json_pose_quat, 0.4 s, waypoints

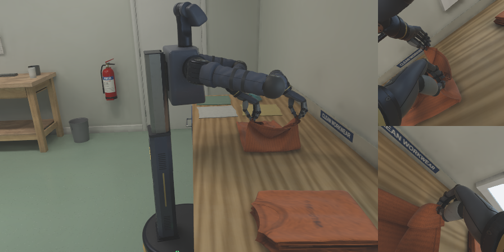R 559 -212 988, -2 -13 -99, 96 -28 1, 0, tips 17 44 121, 20 59 125, 4 59 124, -12 54 122, -28 56 109. L 336 -180 988, 2 -15 -99, -96 28 -7, 0, tips 16 -44 121, 21 -58 125, 5 -56 124, -12 -53 122, -28 -56 110. Base. Camera -214 -1554 1490, 16 93 -34, 98 -18 -4
{"right": {"position": [0.559, -0.212, 0.988], "rotation": [0.047, 0.798, 0.599, -0.050], "gripper": 0.000, "thumb": [0.017, 0.044, 0.121], "index": [0.020, 0.059, 0.125], "middle": [0.004, 0.059, 0.124], "ring": [-0.012, 0.054, 0.122], "little": [-0.028, 0.056, 0.109]}, "left": {"position": [0.336, -0.180, 0.988], "rotation": [0.035, 0.597, -0.799, 0.067], "gripper": 0.000, "thumb": [0.016, -0.044, 0.121], "index": [0.021, -0.058, 0.125], "middle": [0.005, -0.056, 0.124], "ring": [-0.012, -0.053, 0.122], "little": [-0.028, -0.056, 0.110]}, "base": [0.000, 0.000, 0.000]}

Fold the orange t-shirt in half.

{"right": {"position": [0.549, -0.236, 0.987], "rotation": [0.045, 0.812, 0.580, -0.051], "thumb": [0.017, 0.054, 0.117], "index": [0.020, 0.050, 0.122], "middle": [0.005, 0.055, 0.123]}, "left": {"position": [0.328, -0.195, 0.987], "rotation": [0.037, 0.580, -0.811, 0.066], "thumb": [0.017, -0.054, 0.117], "index": [0.020, -0.049, 0.121], "middle": [0.005, -0.054, 0.123]}, "base": [0.000, 0.000, 0.033]}
